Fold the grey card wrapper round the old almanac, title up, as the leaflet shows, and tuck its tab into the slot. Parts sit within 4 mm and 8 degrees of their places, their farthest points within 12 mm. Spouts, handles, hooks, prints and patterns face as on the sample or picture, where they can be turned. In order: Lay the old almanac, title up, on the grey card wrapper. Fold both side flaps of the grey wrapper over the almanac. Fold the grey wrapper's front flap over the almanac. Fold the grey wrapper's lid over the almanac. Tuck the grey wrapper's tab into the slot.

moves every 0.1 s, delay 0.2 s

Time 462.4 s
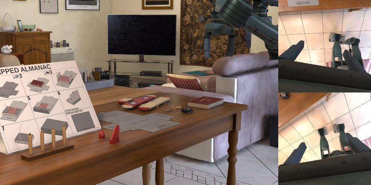C510 R631529721500600500583500555110e697486757 L579536667500600501584500555110e576494593

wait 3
L499501499501498499500
L499502498502497498500
L498503497502497498500e500509495
L498504498502496498500
L499505498502495497500
L499506499503495496500
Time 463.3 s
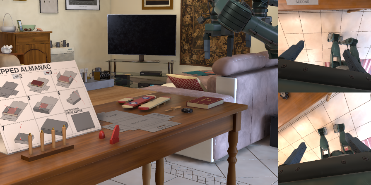C510 R631529721500600500583500555110e697486757 L578537667502600503581497558110e576498591

L499507500503495496500
L501507501503495495500e496519497
L502508503503496495500e493524501
L503508505503497495500e492525503
L504508507503497495500e492523505
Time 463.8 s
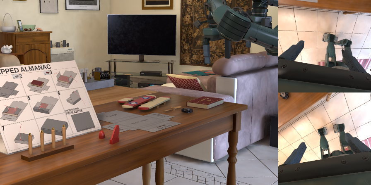C510 R631529721500600500583500555110e697486757 L578540667510599509575487565110e574508590

L505508509502498495500e491520508
L507508512501499496500e489519513
L508507514501500496500
L509505515501501497500e488516518
Re501499500 L509503515500502499500e488511520
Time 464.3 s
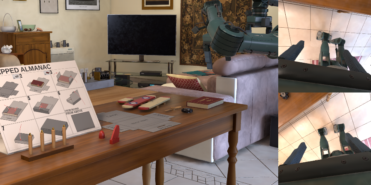C510 R631529721500600501583500555110e697486757 L581544671518597513571478567110e569519595

L510502515499502500500e488507522
Re501500500 L510500517498503501500e488502526
L509500516497503502500e488499526
Re500499499 L508499513497503504500e491495523
L508498512497503505500e493492521
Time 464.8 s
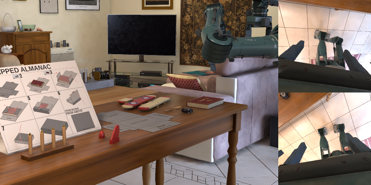C510 R631529721500600501583500555110e697486757 L586546680519597511573478565110e563522607

L506497511498502505500e495489520
L504497509497501505500e496487516
L503497507497501506500e497487517
L503497506497501506500e497489514
L502497505498500505500e499489513
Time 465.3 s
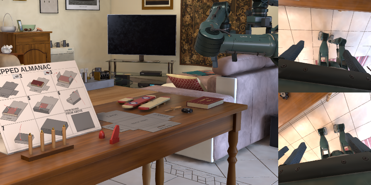C510 R631529721500600501583500555110e697486757 L589544685511599505577489563110e560516617

L500497504498500505500e499490509
L500497502498500505500e500489507
L500498502499500504500
hold
hold
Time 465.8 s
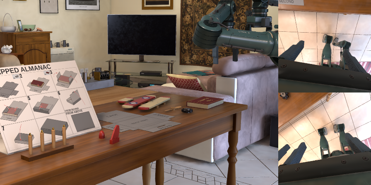C510 R631529721500600501583500555110e697486757 L590543688501600501578499563110e559511622

L500499500500500500500
hold
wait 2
B501501500
B504504500
B508510499
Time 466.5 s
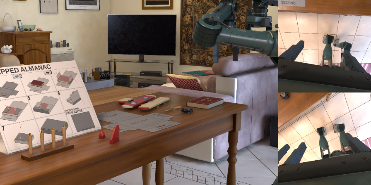C510 R631529721500600501583500555110e697486757 L589543688500600501578500563110e559511623

B513517499
B518522499
L499501500 B522527499
B526531499
B528534498
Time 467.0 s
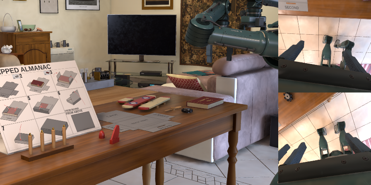C510 R622529723500600501583500555110e685486758 L580543689500600501578500562110e547511624

B529535498
B529535498
B529535499
B528534499
B526532498
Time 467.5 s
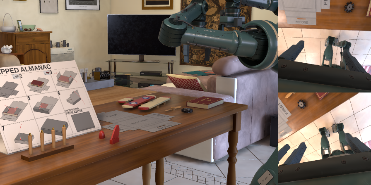C510 R598529726500600501584500555110e662486761 L556543693500600501578500562110e523511628

B524528498
B520524499
B515519499
B510513499
B506507500
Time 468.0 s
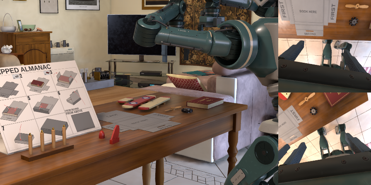C510 R578529729500600500584500554110e644486763 L536543696500600501579500562110e504511631

hold
hold
hold
hold
hold
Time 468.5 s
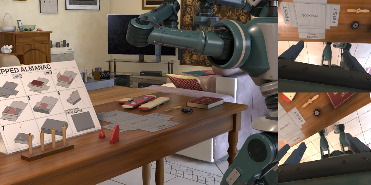C510 R575529729500600501584500554110e642486764 L533543696500600501579500562110e502511631

R501503504500499500460 L502502504500500500460
R504506509500499500460 L505505508500499500460
R506512516500498500460 L508508514500498500460
R508516522500496500460 L511511519500497500460
R511521529500495500460 L515515525500496500460
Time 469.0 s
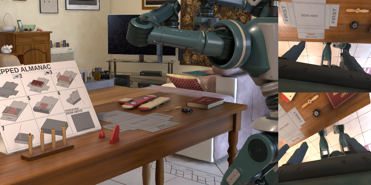C510 R576531731500600501583500555091e644488766 L535544698500600501578500562095e502511635

R513525536500494500460 L518518530500495500460
R515528540500494500460 L520520534500495500460
R515528540500493500460 L521521535500495500460
R515529540500493500460 L521521535500495500460e507500542
R515529540500493500460 L521521535500495500460e509501541
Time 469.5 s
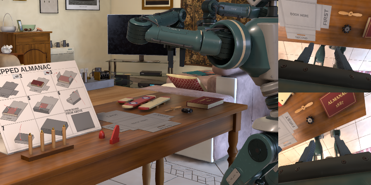C510 R583544749500600500577500563046e655498775 L544553713500600500573500568050e502511655

R515529541500494500500 L521520536501495500463e511503540
R515528541500494500500 L521521536501495500500
R515529541500493500500 L521521535500495500500
R515529540500493500500 L521521535500495500500
R514529540500494500500 L521520535501495500500
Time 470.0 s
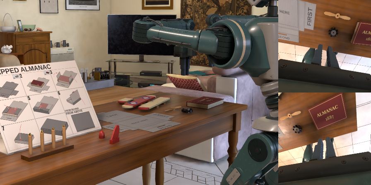C510 R591559771500600500569501573001e667509780 L555564733500600500566500575005e509513677

R514528539501494500500e513511502 L520521533501496500500
R513529535501494500500 L518523530501496500500
R511529529500495500500 L515524526500496500500e518511524
R508529521500496500500 L511524519e513509516
R505527515 L507525513501499500500
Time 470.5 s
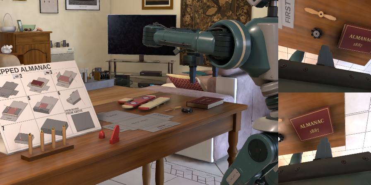C510 R598575791500600500560500580000e673516781 L566576750500600500559500580000e519519693

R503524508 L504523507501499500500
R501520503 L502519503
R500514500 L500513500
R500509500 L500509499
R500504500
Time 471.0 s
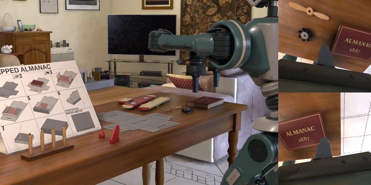C510 R600588797500600500558500582000e673522781 L569588755500600500558500582000e522524697

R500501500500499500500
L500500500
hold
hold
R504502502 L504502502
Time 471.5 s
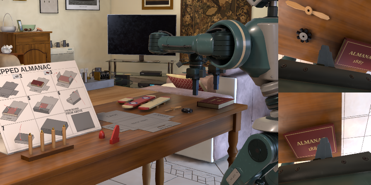C510 R600589797500600500557500582000e673523781 L568590755500600500558500582000e522525697

R510505504500501500500 L510505504
R518509507 L519509508500501500500
R523512509500501500500 L525512510
R525515510 L527514511500501500500
R523516509 L525516511e521506516
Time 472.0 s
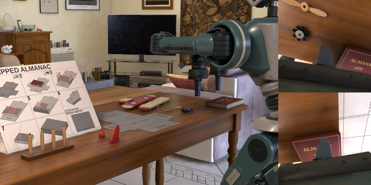C510 R605592799500600500558500582000e679524781 L574592757500600500558500581000e527527701

R516517506 L518517508500501500500
R509518503500501500500 L511517506
R503517501 L506517504
R500515498 L504515503
R498516496 L502511504
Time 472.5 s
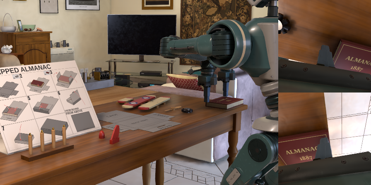C510 R614600803500600500559500581000e684527781 L584601762500600499559501580000e536532707

R497518494499500499500 L503507506
R495517492 L503503506
R495516490 L502500506
R494512490 L500495504
R498507494 L500490502
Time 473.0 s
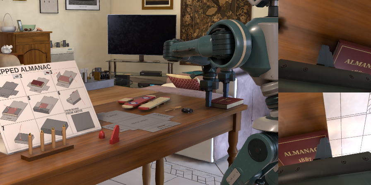C510 R614600803500600502559498581000e683527781 L586605764499600500559500580000e538534709

R502500498 L501486501
R502493498 L500484501
R501490499 L499486500
R499490500 L500491500
L500496500
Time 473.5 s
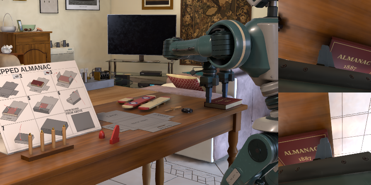C510 R612599800500600500559500581000e683526781 L586599764500600500559500580000e537531708

R500498500
hold
hold
R505500500 L503501498
R512501501500501500500 L506501495500501500500
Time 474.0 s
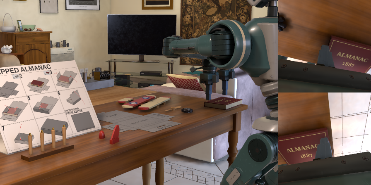C510 R612597800500600500559500581000e684526781 L586597764500600500559500580000e537530708

R519502501 L510502491
R523504500500502500500 L512504489500502500500
R519508499 L510509491
R512513499 L507513495e503505501
R505515498 L504515499e504503502
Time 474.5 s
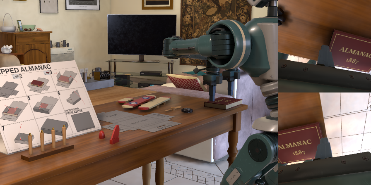C510 R621599800500600500561500579000e692526779 L591599760500600500561500579000e538531708

R501515497e499503500 L503514502e505506502
R497511496 L503510504e505506502
R495505496 L503506504
R495502495 L504503505
R495501494 L504501506
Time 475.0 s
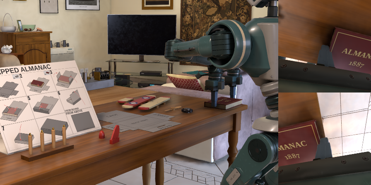C510 R622604799500600501561499579000e692528779 L592605761500600499561501579000e540533710

R494497493 L505497506
R494492493 L505492506
R494485494 L505485506
R494482493 L505481505
R494485493 L504483505
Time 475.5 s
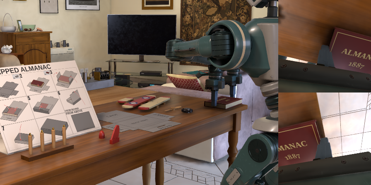C510 R622602799501600502561498579000e692527779 L592602761498600498561503579000e541532710

R494489493 L505488506
L505492505
hold
hold
hold
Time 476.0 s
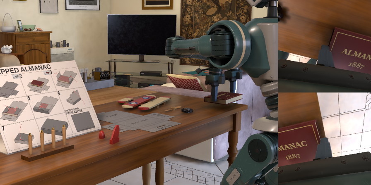C510 R622597799502600502561498579000e693525779 L592598761498600498561503579000e540530710

R492495491 L503493503
R489491489 L500489501
R484486484 L495485496
R478483480 L489481492
R470480474 L481479486e474486483
R464481468 L475480480e470486478
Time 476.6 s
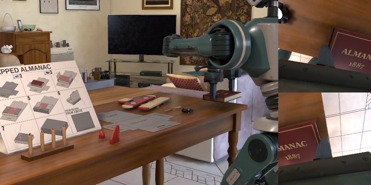C510 R618593796502600502561498579000e690523780 L588594757498600498561503579000e535528707

R459485462 L469484475e464488470
R455490460 L466489472
R453495458e458499501 L463493470
R452497457e455496498 L462495470
R452500456 L462498469502500498500
